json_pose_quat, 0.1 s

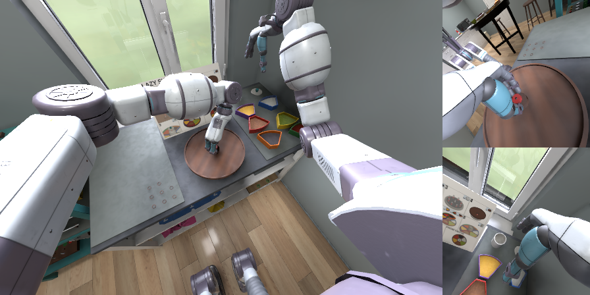R 808 -438 323, -1 0 -100, 100 0 -1, 119, tips 21 -14 152, 30 130 154, 6 130 155. L 584 -143 90, 1 1 -100, 77 -64 0, 29, tips 21 -33 153, 34 -82 155, 9 -83 154. Base. Head -22 56. Camera 201 -27 674, 51 -20 -83, -37 -93 0
{"right": {"position": [0.808, -0.438, 0.323], "rotation": [0.001, -0.707, -0.707, 0.003], "gripper": 0.119, "thumb": [0.021, -0.014, 0.152], "index": [0.030, 0.130, 0.154], "middle": [0.006, 0.130, 0.155]}, "left": {"position": [0.584, -0.143, 0.090], "rotation": [0.001, -0.906, -0.423, -0.008], "gripper": 0.029, "thumb": [0.021, -0.033, 0.153], "index": [0.034, -0.082, 0.155], "middle": [0.009, -0.083, 0.154]}, "base": [0.000, 0.000, 0.000], "head": [-0.376, 0.986]}

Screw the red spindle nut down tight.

{"right": {"position": [0.808, -0.437, 0.323]}, "left": {"position": [0.584, -0.142, 0.090], "rotation": [-0.002, -0.768, -0.641, -0.002], "index": [0.034, -0.083, 0.155]}, "head": [-0.373, 0.986]}
